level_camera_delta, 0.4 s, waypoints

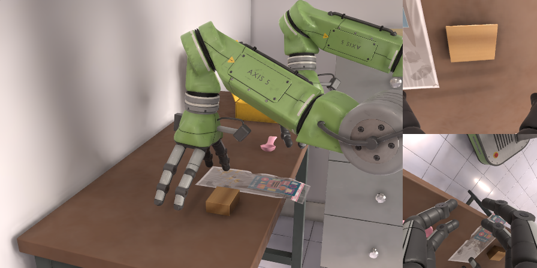R 206 346 862, -1 94 -34, 32 -31 -89, 35, tips 18 -26 146, 18 26 147, -18 26 147, -18 -26 146. L -23 371 707, -11 99 -6, -42 -10 -90, 126, tips 18 101 127, 18 -103 128, -18 -102 129, -18 100 130. Base. Camera 1175, -1 35 94, 100 3 0

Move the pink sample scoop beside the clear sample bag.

R484495533511466506501t500499500i500500500m500501500r500499500 L474513508505495510500t500501499i500500500m500500499r500502498 B500500500
